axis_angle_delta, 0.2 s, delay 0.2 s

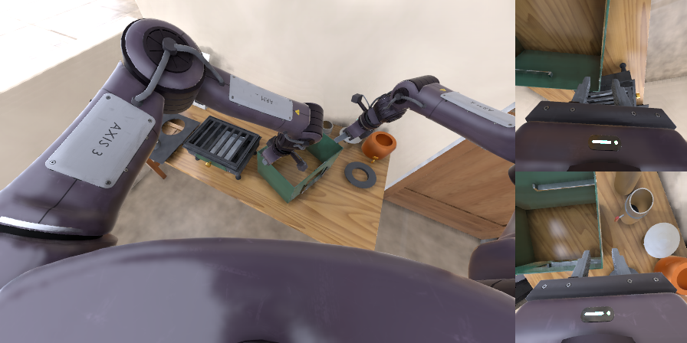R 619 -324 211, 28 24 -93, 67 -75 1, 40. L 500 -30 208, 28 24 -93, -66 75 0, 40. Base. Camera 123 0 756, 50 2 -87, 4 -100 0

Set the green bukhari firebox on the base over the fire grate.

right position: 1.2 1.2 -4.2; rotation: 0.84 -0.54 0.04 0.6
left position: 1.4 1.1 -4.0; rotation: 0.24 0.24 0.94 0.5
base: 0.0 0.0 0.0
